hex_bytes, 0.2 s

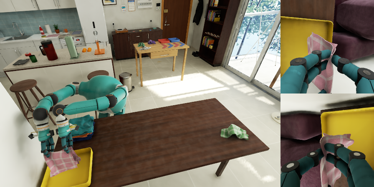R -558 732 474, 8 88 -46, -19 47 86, 0, tips 0 -13 145, 12 2 145, -12 2 146. L -453 729 496, 10 88 -46, 18 -47 -86, 0, tips 0 16 145, 12 0 145, -12 0 146. Base. Camera 959, -3 58 82, 100 5 0

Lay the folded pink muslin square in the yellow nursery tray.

7F973C9628C1807801FFF8008008008008008008008008008048CD95B73B7EA7FAFEE800800800800800800800800800800800800
